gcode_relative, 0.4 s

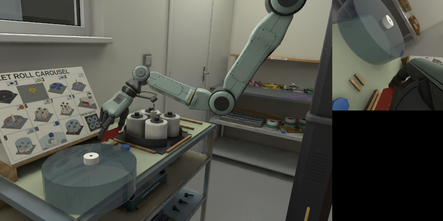R 606 300 966, 35 2 -94, -7 100 0, 64, tips 19 0 149, 19 113 150, 8 52 82, -13 48 73. Base. Camera -119 988 1342, 53 -80 -27, -82 -56 5

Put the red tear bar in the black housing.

G91 G1 X-66.5 Y-35.9 Z56.9 A0.0 B0.0 C0.0 S49.1
M100 (middle) 0.0 0.1 -4.9
M100 (ring) 0.0 1.4 -3.0
